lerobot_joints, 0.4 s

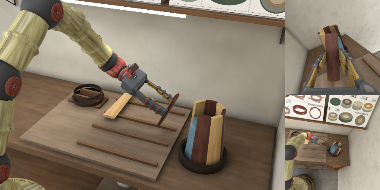R joints -17 26 19 93 -71 73 -26, 666 -65 178, 24 -88 -42, -95 -12 -29, 49. Torso joints 97. Base. Camera -134 -713 839, 62 59 -52, 70 -72 1
{"j1.pos": -17.2, "j2.pos": 25.7, "j3.pos": 19.3, "j4.pos": 93.0, "j5.pos": -71.2, "j6.pos": 73.0, "j7.pos": -25.5, "grip.pos": 37, "t1.pos": 96.9, "forward.pos": 0.0, "left.pos": 0.0, "turn_left.pos": 0.0}

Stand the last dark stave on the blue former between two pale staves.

{"j1.pos": -14.1, "j2.pos": 28.7, "j3.pos": 25.1, "j4.pos": 98.0, "j5.pos": -94.0, "j6.pos": 83.0, "j7.pos": -24.5, "grip.pos": 27, "t1.pos": 96.9, "forward.pos": 0.2, "left.pos": 0.0, "turn_left.pos": 0.0}
